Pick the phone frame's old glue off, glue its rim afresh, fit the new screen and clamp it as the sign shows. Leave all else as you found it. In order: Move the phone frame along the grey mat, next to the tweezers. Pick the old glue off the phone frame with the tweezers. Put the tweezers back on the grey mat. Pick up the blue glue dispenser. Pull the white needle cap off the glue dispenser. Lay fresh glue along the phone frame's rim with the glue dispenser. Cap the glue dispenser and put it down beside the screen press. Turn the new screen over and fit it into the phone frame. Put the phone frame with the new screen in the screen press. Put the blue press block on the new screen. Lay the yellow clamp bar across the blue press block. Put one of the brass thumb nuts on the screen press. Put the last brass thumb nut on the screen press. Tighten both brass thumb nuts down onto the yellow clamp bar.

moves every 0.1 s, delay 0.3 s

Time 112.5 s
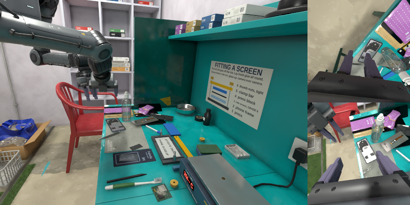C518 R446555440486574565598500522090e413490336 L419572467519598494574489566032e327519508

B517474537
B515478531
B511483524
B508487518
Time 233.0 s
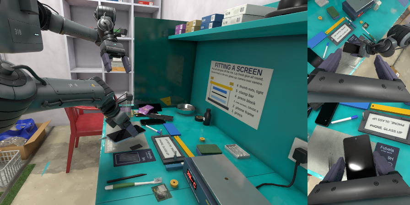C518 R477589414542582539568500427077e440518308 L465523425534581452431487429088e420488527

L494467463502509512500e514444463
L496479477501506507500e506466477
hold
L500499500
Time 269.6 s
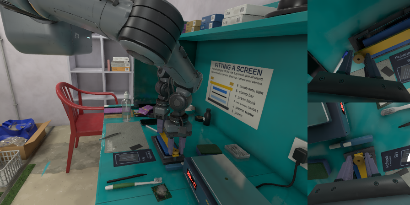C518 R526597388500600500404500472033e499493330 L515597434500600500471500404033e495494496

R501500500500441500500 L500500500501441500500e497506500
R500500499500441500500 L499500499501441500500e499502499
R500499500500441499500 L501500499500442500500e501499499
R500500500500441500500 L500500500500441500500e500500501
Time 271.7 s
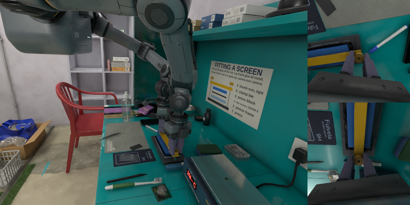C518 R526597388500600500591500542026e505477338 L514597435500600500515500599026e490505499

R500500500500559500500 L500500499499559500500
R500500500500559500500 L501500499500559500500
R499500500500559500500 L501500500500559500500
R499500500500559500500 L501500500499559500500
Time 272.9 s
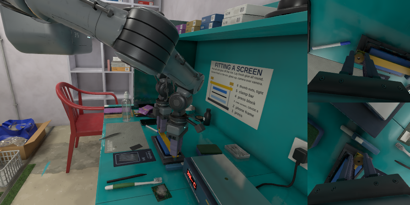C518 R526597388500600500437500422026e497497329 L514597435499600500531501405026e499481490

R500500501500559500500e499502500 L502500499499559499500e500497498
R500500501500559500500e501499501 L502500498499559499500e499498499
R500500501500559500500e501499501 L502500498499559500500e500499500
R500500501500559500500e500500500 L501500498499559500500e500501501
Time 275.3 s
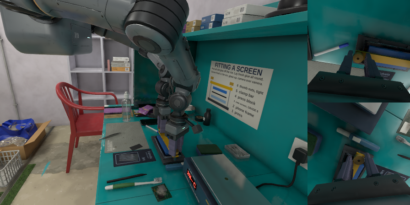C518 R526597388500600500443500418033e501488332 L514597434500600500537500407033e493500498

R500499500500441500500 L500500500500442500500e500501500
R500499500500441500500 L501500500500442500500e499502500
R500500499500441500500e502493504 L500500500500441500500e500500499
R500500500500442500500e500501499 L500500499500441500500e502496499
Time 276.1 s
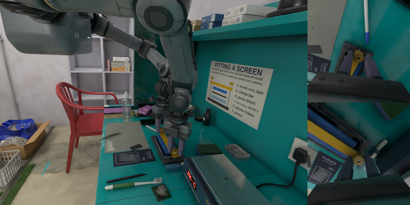C518 R526597388500600500592500462033e505478337 L515597434500600500583500556033e492502498

R500500500500465500500 L500500500500466500500
Re499503498 L500500499500488500500
hold
hold
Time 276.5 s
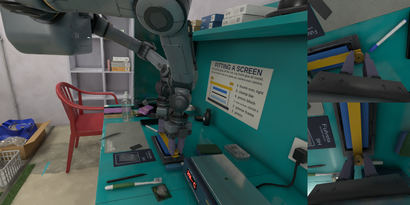C518 R526597388500600500591500542026e505478337 L515597435500600500514500599025e491504499

hold
hold
R501500500500525500500 L500500499500525500500e508484498
R501501500500550500500 L500501499500550500500e512475495
R500501500500558500500 L500500499499558500500
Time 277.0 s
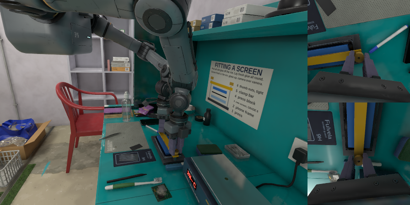C518 R526597388500600500589500546024e505479337 L515597435499600500510500599025e490505499

R500501500500559500500 L500500499499559500500
R500501500500560500500 L500500499499559500500
R500501500500559500500 L501500500499559500500
R500500500500559500500 L501500500499559500500
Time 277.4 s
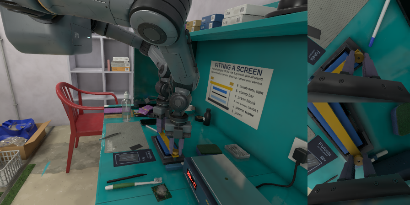C518 R526597388500600500598500478024e503483334 L514597434499600500572500569024e494497497

R499500500500559500500e495512495 L501500500499559500500
R499500500500560500500 L501500500499559500500
R499500500500559500500 L501500500499559500500e506481490
R499500501500559500500 L501500500500559499500
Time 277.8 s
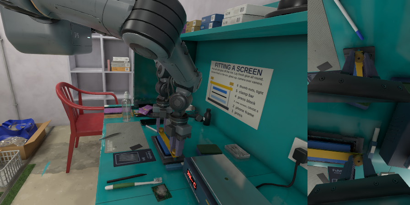C518 R527597388500600500544500410024e500491331 L514597434499600500599501487024e496491495

R499500501500559500500 L502500499500559499500
R499500501500559500500 L502500499499559499500e504481488
R499500501500559500500 L502500499499559500500
R499500501500559500500 L502500499499558500500
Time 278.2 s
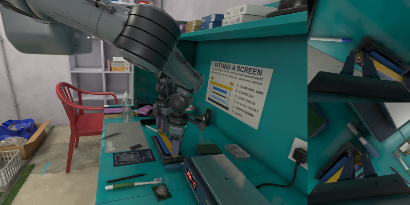C518 R527597388500600500457500410024e498496329 L514597435499600500551501414024e498483491

R500500502500559500500e498504500 L502500499499558499500e501490492
R500500502500559500500e500500501 L502500499499559499500e501495496
R500500502500559500500e501499501 L502500499499559500500e500498499
R500500502500559500500e500501500 L502500498499559500500e500500501
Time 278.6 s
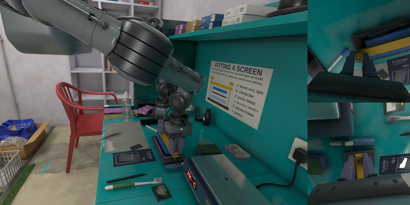C518 R526597388500600500402500478024e495502328 L514598435499600501465500406024e500475485

R501500502500560500500e501498500 L502500498499560500500e500502503
R501500502500559499500e500500500 L501500498499559500500e499502503
R501500501500559499510e500499501 L501500498499559500510e501499500
R501500501500559500509e499501500 L501500498499559501509e500499500
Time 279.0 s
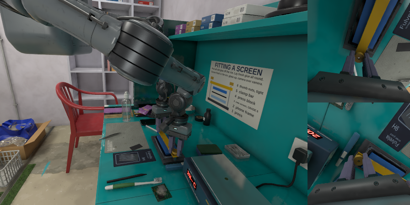C518 R526597388500600500422500562024e495502328 L514598435500600501405500469024e500474484

R501500501500551500500 L501500498499551501500e499505506
R501500501500510499500 L500500499499509500500e496525522
R501500501500465499500 L500500501500465500500e494533525
R501500501500444500500 L501500502500444501500
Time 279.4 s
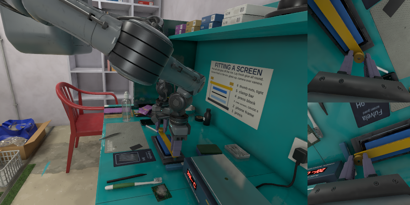C518 R526597388499600500498500600024e495502328 L514598434500600500416500554034e500474484

R501500501500440500500 L501499500500441500500
R501500501500440500500e506487502 L501500501501441500500
R500500500500440500500 L500501500500441500500
R500500500500441500500e506486503 L500500500500441500500
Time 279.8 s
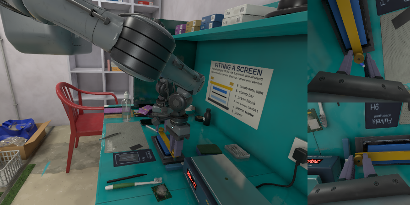C518 R526597388500600500452500588024e496501328 L514597434499600500400500507033e498485492

R500500500500441500500 L500500500500441500500e496512504
R500500500500441500500 L500500500501441500500
R500500500500441500500e506484505 L500500500501441500500
R499500500500441500500 L499501500500441500500
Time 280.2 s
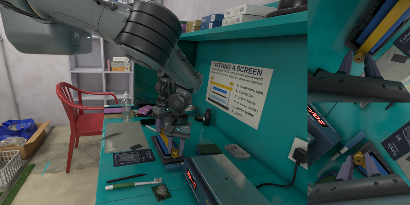C518 R526597388500600500401500516033e498495329 L514597434499600500432499426033e496493496

R500500500500441500500 L500501500500441500500
R500500500500441500500 L500500500500441500500e496510502
R500499500500441500500e506483509 L500500499500441500500e499504500
R500500500500441500500 L501499500501441500500e500500499
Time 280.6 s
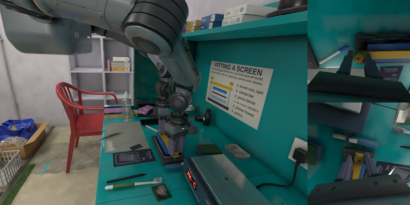C518 R526597388500600500426500433033e501488332 L514598434500600500515500401033e493499498

R500500500500441500500 L500500500501441500500e499502499
R500500500500441500500 L500500500500441500500e501498500
R500500500500442500500e502493505 L499500500500441500500e500500501
R500500500500441500500e500500499 L501499500500441500500e500501500
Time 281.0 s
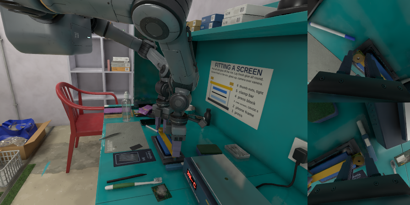C518 R526597388500600500507500400033e504482335 L515597434500600500587500451033e492502498

R500500499500441500500e499503497 L500501500500441500500e499502500
R500500499500441500500e500499500 L500500500500441500500e500499500
R500500500500441500467e500499501 L500500500500441500467e500501500
R500500501500441500500e499502499 L500500500500441500500e501500499
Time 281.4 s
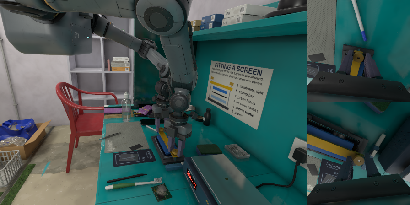C518 R526597388500600500582500443033e505478338 L515597434500600500593500537033e492502498

R500500500500445500500e500500500 L499500500500445501500
R500500500500466500500 L500500499500466500500
hold
R501500500500498500500
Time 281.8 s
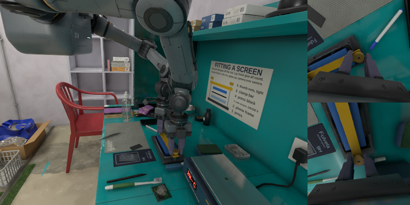C518 R526597388500600500596500528027e505478337 L515597434500600500529500596028e492502498

hold
hold
hold
R500500500500525500500e495517489 L500501499500525500500
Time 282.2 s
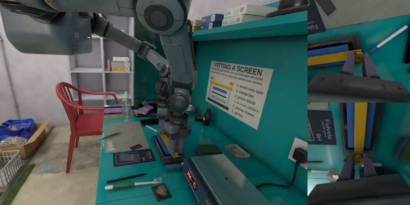C518 R526597388500600500588500547026e505478338 L515597435500600500510500600024e491504499

R500500500500550500500 L500501499500550500500e506487498
R500500500500559500500 L500501499499559500500
R500500500500560500500 L500501500499560500500e508482496
R500500500501560500500 L500501500500560500500
R500500500501559500500 L500501500500559500500
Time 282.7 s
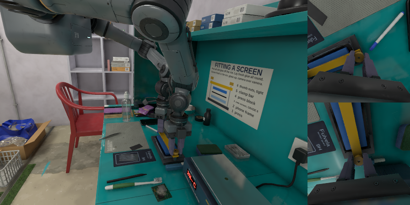C518 R526597388500600500599500512026e503483334 L515597434500600500545500589024e492501498

R500500500500559500500 L501501500500559500500
R500500500500559500500e496511496 L501501500500559500500e506481492
R499500500500559500500 L501501500500559500500
R499500501500559500500e496509497 L502501500500559500500
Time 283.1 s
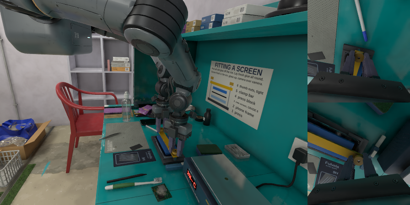C518 R526597388500600500570500429026e500490331 L514597434500600500598500520024e495493496

R499500501500559500500 L502501500499559500500
R499500501500559500500 L502501500499559500500e505480487
R499500501501558500500 L502500500499558499500
R499500501501559500500 L502500500499559499500
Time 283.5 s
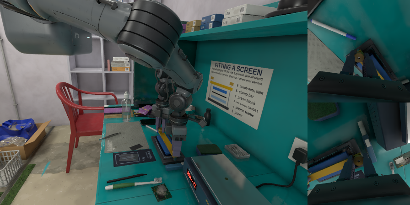C518 R527597388500600500488500401026e498495329 L514598434499600500577501436024e498486492

R500500502501559500500 L503500499499559499500
R500500502501559500500e497508500 L503500499499559499500e500489490
R500500502501559500500e501499500 L503500499499559499500e500497497
R500500502500559500500e501499500 L502500499499559499500e499500500
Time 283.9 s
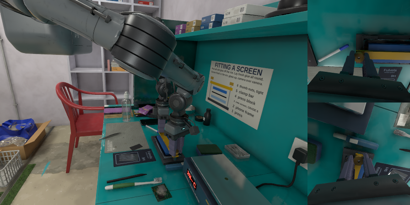C518 R526597388500600500415500447026e496501328 L514598435499600500498500400024e500477487

R500500502500559500500e500499500 L502500498499559500500e500500500
R501500502500559499500e499501500 L502500498499559500500e500501501
R501500502500559499500e500499500 L502500498498559500500e500501501
R501500502500559499510e500501500 L502500498498559500510e500500501
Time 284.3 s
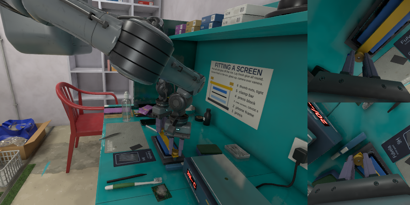C518 R526598388500600499406500533026e495502328 L514598435499600501421500439024e500474484

R501500501500559499507 L501500498499560500509e500501501
R501500501500551499500 L501500498499551500500e500501501
R501500501500510499500 L500500498499509500500e498519514
R501499501500465500500 L500500500500465500500e495532523
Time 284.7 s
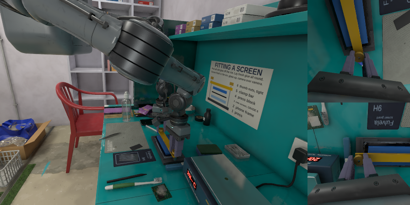C518 R526598388500600500467500594026e495502328 L514598435500600500403500524024e500474484

R500500500500445500500 L500500502500445501500
R500500500500441500500 L501500500500441500500
R500500499500440500500e506487501 L500501499500441500500
R500500500500441500500 L500500499500442500500
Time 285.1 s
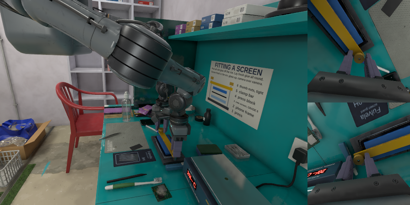C518 R526597388500600500483500599033e495503328 L514598434500600500408500540033e499481489

R500500500500441500500 L501500501501441500500
R500500501500441500500e507485504 L500500500501441500500e495513505
R500500500500441500500 L499500500500441500500
R500500500500441500500 L500500500500441500500
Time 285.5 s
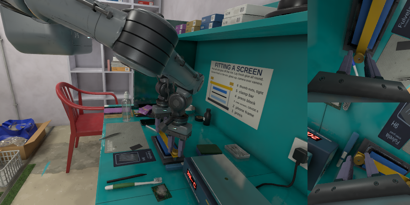C518 R526597388500600500412500548033e497498329 L515598434500600500412500453033e497490495

R500500500500441500500 L500501500500441500500
R500500500500441500500e506484507 L500500499500441500500e495513502
R500500500500441500500 L500500500500441500500
R500499500500441500500 L501500501501441500500e496508502
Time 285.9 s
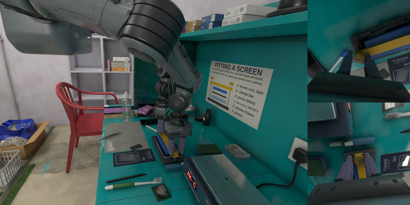C518 R526597388500600500408500461033e500492330 L515598434500600500482500402033e494497497

R500500500500442500500 L500501500501441500500e498505500
R500500500500441500500 L500500499500441500500e501499499
R500500500500441500500 L500500499500441500500e500500500
R500500500500441500500 L500499500500441500500e499501500
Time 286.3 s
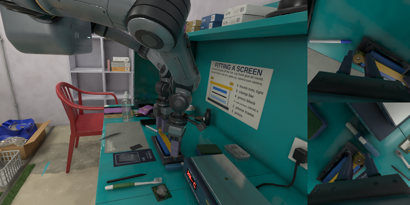C518 R526597388500600500473500404033e502485333 L515598435500600500566500425033e492502499

R500500500500441500500e502492505 L499500500500441500500e500500500
R500499500500441500500e500500499 L500500500500441500500e502497499
R500500499500441500500e500501498 L500500500500441501500e500500499
R500500500500441500467e500498501 L500500500500441501467e500500500
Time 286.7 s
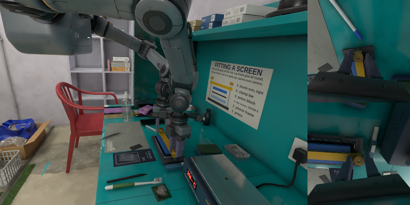C518 R526598388500600500559500419033e505478337 L515598434500600500600500505033e491503498

R500500500500441500500e500500500 L500500500500441500500
R500500500500445500500 L500500500500445500500
R500500499500466500500 L499500500500466500500
R500500500500488500500 L499501500500488500500
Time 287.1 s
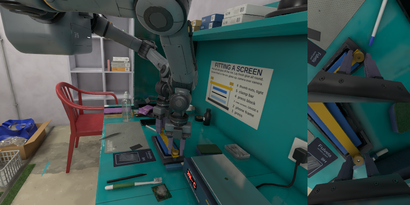C518 R526597388500600500600500495033e505478338 L515598434499600500559500581033e492502498

hold
L500501499
hold
hold
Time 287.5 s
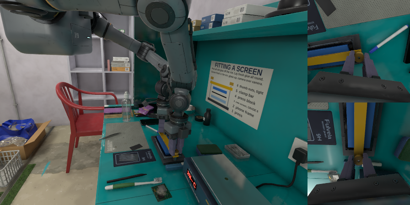C518 R526597388500600500589500546025e505476339 L515597435500600500510500600024e490506499

R500500501500523500500e495517489 L500501499500524500500e508483497
R500501500500546500500 L500501499500546500500e512475495
R500501500500554500500 L500501499500554500500
R500501500500555500500 L500501500500555500500
R500501500500555500500 L500501500500555500500e507483494
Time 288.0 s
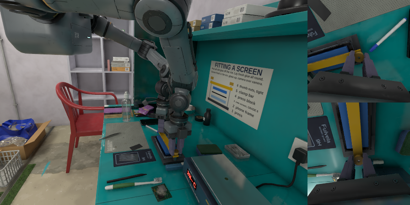C518 R526597388500600500597500525024e504479337 L515597434500600500533500594024e491503499

R500501500500555499500 L500501500500555500500
R500501500500555499500 L501501500500555500500
R500500500500554500500 L501501500500555500500
R500500500500554500500 L501501500499555500500
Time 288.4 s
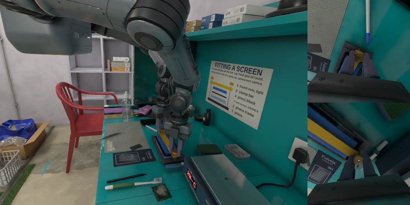C518 R526597388500600500584500445024e502487333 L514598434500600500592500540024e495495496

R500500501500554500500e497506497 L501501500499554500500
R500500501500554500500 L502501500500554500500
R500500501500554500500 L502501500500554499500
R500500501500555500500 L502501500499555499500
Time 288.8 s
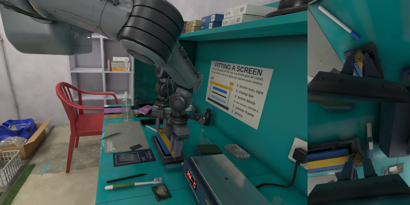C518 R526597388500600500517500401024e499493330 L514598434499600500592501460024e497488494

R500500501500554500500 L502501500499555500500e502490494
R500500501500554500500 L502501500499555499500e501495498
R500500501500554499500 L502501499499554499500e500501500
R500500501500554499500 L502501499499554499500e499504503
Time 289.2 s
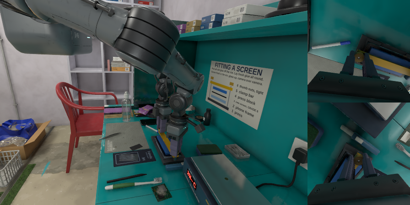C518 R526597388500600500439500421024e497497329 L514598435499600500533500406024e499482490

R500500501500554500500e497506500 L502501499499555500500e500502501
R500500502501554500500e501499500 L502501499499555500500e500501500
R500500502501554500500e501498500 L502501498499555500500e500500500
R500500501500554500500 L502500498499555500500e500500499
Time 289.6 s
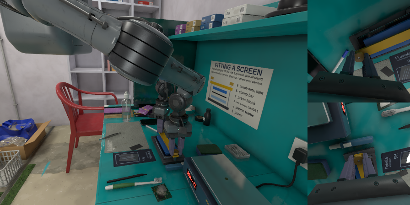C518 R526598388500600500400500491024e495502328 L514598435499600501453500411024e499481490

R501500501500555500510e499501500 L502500498499554500510e500500501
R501500501500555499509e501499500 L502500498499554500509e499502501
R501500501500547499500e502497500 L501500498499548500500e498505504
R501500501500508500500 L501500498499509500500e497514508
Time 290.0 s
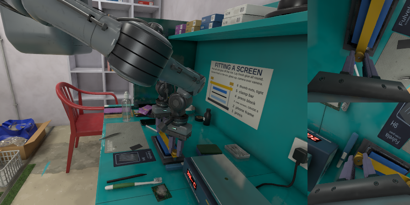C518 R526598388500600500426500567024e495503328 L514598435500600501403500475024e499481489

R500500500500468500500 L500501499499468501500
R499500500500449500500e505489501 L500501500499449500500
R500500500500446500500 L500500501500446500500
R500500500500446500500 L500500500500446500500
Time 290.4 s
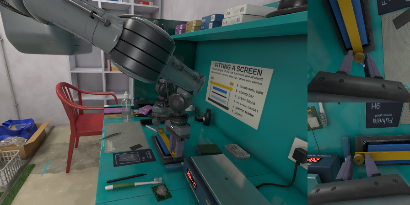C518 R527598388500600500453500588033e495501328 L515598434500600500400500509033e498484491

R500500500500446500500e506486503 L500500500500446500500
R500500500500445500500 L500500500501446500500e496510503
R501500500500446500467e504491503 L501500500501446500467
R500500500500446500500 L500500499500446500500
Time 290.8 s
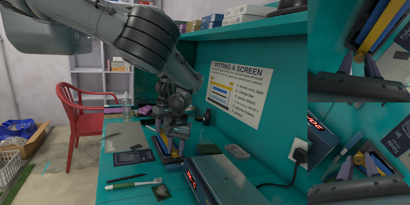C518 R526598388500600500404500527033e498497329 L515598434500600500425500434033e496491495

R499500500500450500500 L499501500500450500500
R500499500500469500500 L500500501500469500500
R501499500500489500500 L501500500500489500500
hold
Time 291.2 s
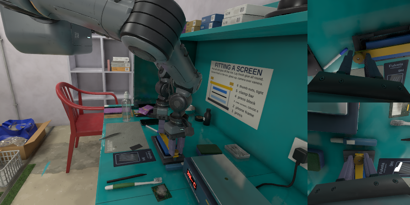C518 R526598388500600500415500448025e500492330 L514598434500600500497500400033e494497497

hold
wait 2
R501500500500519500500 L501500499500519500500
R501500500500537500500 L501500499500537500500
R501500500500544500500 L501500499500544500500
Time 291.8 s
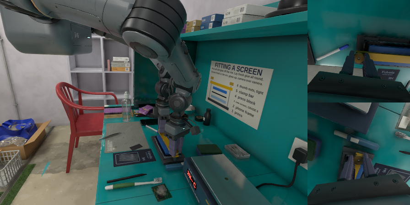C518 R526598388500600500426500433024e500490331 L514598435500600500516500401025e493500498

R501500500500544500500e497508499 L501500499500545500500e506485495
R501500500500543500500 L501500499499545500500
R500500500500541500500 L501500499499542500500
R500500500500526500500 L500500500500525500500
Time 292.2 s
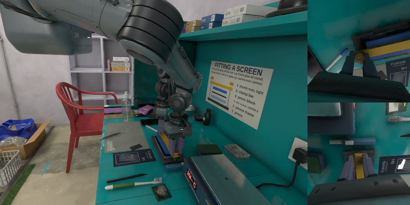C518 R526598388500600500404500471024e499494329 L514598435500600500472500404025e494496497

L500500500500509500500
hold
hold
R500500500500517500500
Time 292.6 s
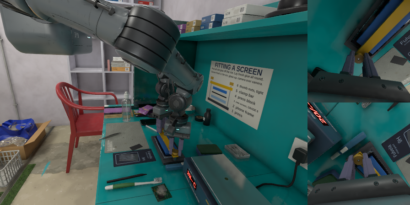C518 R526598388500600500403500525024e497497329 L515598434500600500426500432024e496491495

R500500500500534500500
R500500500500540500500
R500500500500540500500e497506499
R500500500500540500500
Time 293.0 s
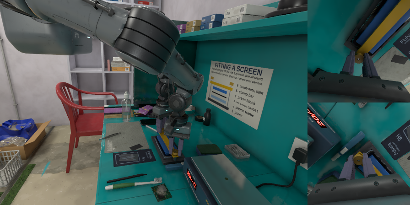C518 R526598388500600500407500536024e497498329 L515598434500600500425500434024e496491495

R500500500500539500500
R500500500500525500500
R500500500500510500500
hold
